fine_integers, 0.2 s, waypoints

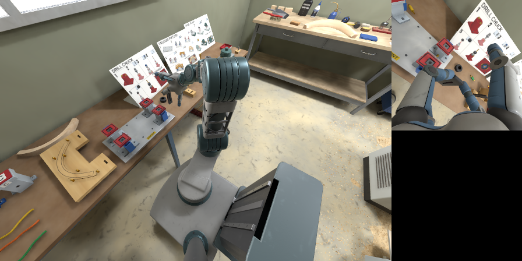R 473 -318 1060, 76 -2 -66, -2 -100 1, 22, tips 0 -20 156, 97 0 156, 0 20 156, -109 0 150. Base. Head -55 55. Camera -19 104 1545, 33 -47 -82, -82 -57 0
47311,-31777,106046,28420,-175,12967,2161,0,-2025,15599,9685,0,15620,0,2036,15635,-10892,0,15034,0,0,0,-9601,9631

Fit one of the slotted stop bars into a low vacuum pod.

47570,-27055,105676,28500,-181,12822,691,0,-266,14715,9676,0,15628,0,-853,13929,-10877,0,15038,-2,0,1,-9599,9631
